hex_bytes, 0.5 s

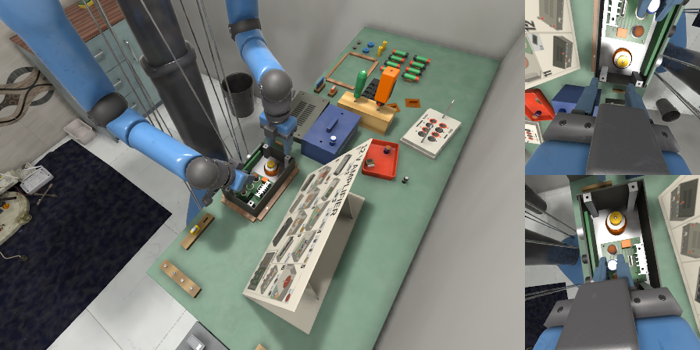R -113 700 454, 34 82 46, 81 -1 -59, 18. L -9 653 533, 0 100 0, -80 0 60, 50. Base. Camera 780, -8 83 55, 100 9 0

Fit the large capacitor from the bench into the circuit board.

800800800800800800FFF9D49E98BC8187E97BE767800800800
